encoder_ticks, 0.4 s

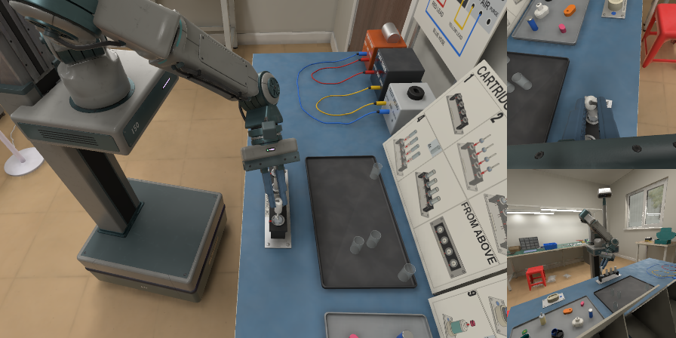R joints 49 58 51 118 66 -72 138, 561 -206 115, 30 -63 -71, -90 -43 0, 13. Torso joints 534. Base. Camera 617 -579 652, -18 63 -76, 97 22 -4
2608,2706,2634,3389,2800,1234,3613,13,534,0,0,2048

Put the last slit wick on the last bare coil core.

2605,2714,2628,3386,2793,1235,3617,0,534,0,0,2048
